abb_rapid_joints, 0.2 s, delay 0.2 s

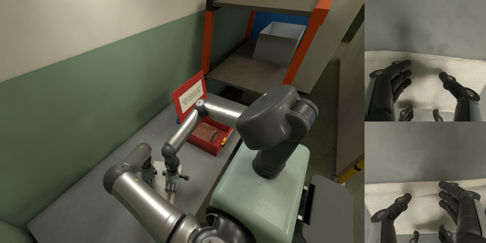R joints 80 15 -113 100 -64 -15 58, 427 -35 32, 2 3 -100, -43 90 2, 57, tips 0 -38 145, 23 36 147, 0 36 147, -23 37 146. L joints 88 2 -126 70 -55 11 -84, 549 24 31, -4 0 -100, 41 -91 -1, 57, tips 0 38 145, 23 -37 147, 0 -36 147, -23 -37 147. Torso joints 816. Base. Camera 91 324 1016, 43 -59 -69, -81 -58 -1
T_ROB_R: MoveAbsJ [80.1,15.4,-113.2,100.0,-64.3,-14.8,57.7], vmax, fine, tool0;
T_ROB_R: g_MoveTo 57.2;
T_ROB_R: Set_thumb [0.0,-38.4,145.1];
T_ROB_R: Set_index [23.0,36.5,146.8];
T_ROB_R: Set_middle [0.0,36.5,146.7];
T_ROB_R: Set_ring [-23.0,36.9,146.2];
T_ROB_L: MoveAbsJ [87.5,1.8,-126.1,70.1,-55.1,11.1,-83.6], vmax, fine, tool0;
T_ROB_L: g_MoveTo 57.0;
T_ROB_L: Set_thumb [0.0,38.5,144.9];
T_ROB_L: Set_index [23.0,-36.6,146.5];
T_ROB_L: Set_middle [0.0,-36.3,146.8];
T_ROB_L: Set_ring [-23.0,-36.9,146.8];
Set_torso [816.3];
Set_base [0.0,0.0,0.0];

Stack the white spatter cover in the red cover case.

T_ROB_R: MoveAbsJ [79.9,15.7,-113.3,99.9,-64.1,-14.9,57.3], vmax, fine, tool0;
T_ROB_R: g_MoveTo 57.9;
T_ROB_R: Set_thumb [0.0,-38.8,145.2];
T_ROB_R: Set_index [23.0,36.7,146.8];
T_ROB_R: Set_middle [0.0,36.7,146.7];
T_ROB_R: Set_ring [-23.0,37.3,146.3];
T_ROB_L: MoveAbsJ [87.2,1.8,-126.3,69.8,-54.9,11.0,-83.7], vmax, fine, tool0;
T_ROB_L: g_MoveTo 57.7;
T_ROB_L: Set_thumb [0.0,38.9,144.9];
T_ROB_L: Set_index [23.0,-36.5,146.6];
T_ROB_L: Set_middle [0.0,-36.6,146.9];
T_ROB_L: Set_ring [-23.0,-37.3,146.8];
Set_base [-0.1,0.1,0.0];
